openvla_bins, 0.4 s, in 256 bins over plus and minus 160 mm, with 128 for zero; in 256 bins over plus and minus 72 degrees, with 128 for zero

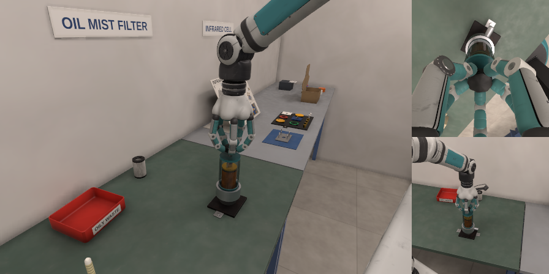R 69 26 651, 0 92 40, 57 33 -75, 29, tips 0 -21 145, 20 -6 145, 13 19 145, -15 19 145, -22 -8 145. Base. Camera 483, 1 -91 -40

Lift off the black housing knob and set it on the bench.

141 107 132 128 133 130 23 128 128 128 128 128 128 128 128 128 128 128 128 128 128 128 128 128 128
